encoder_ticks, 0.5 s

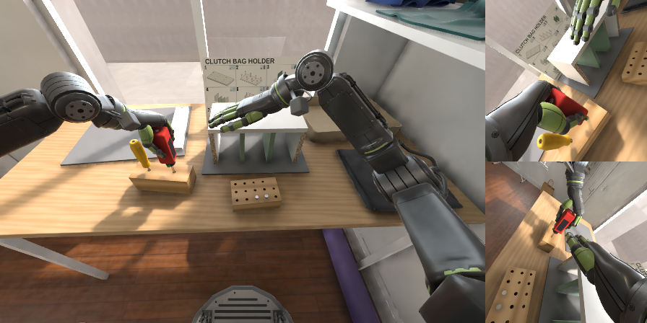R joints 70 24 -46 96 84 -84 -15, 480 -10 209, 2 11 -99, 23 97 12, 30, tips 55 104 74, 27 143 97, 4 153 102, -18 145 97, -40 123 85. L joints 96 66 -86 115 82 -63 25, 477 229 179, 1 -1 -100, -88 47 -1, 29, tips 37 -26 123, 18 -73 126, 4 -66 125, -12 -59 120, -28 -64 109. Torso joints 358. Base. Head 0 47. Camera 103 2 526, 68 0 -74, 0 -100 0
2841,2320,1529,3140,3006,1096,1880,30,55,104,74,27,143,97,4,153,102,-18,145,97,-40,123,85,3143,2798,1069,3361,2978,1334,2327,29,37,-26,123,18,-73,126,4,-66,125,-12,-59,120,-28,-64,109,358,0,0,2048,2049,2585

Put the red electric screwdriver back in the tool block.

2841,2320,1529,3140,3006,1096,1880,30,55,104,74,27,143,97,4,153,102,-18,145,97,-40,123,85,3122,2804,1063,3368,2957,1355,2333,37,37,-21,123,18,-78,126,3,-70,125,-12,-64,120,-28,-69,109,358,0,0,2048,2047,2584
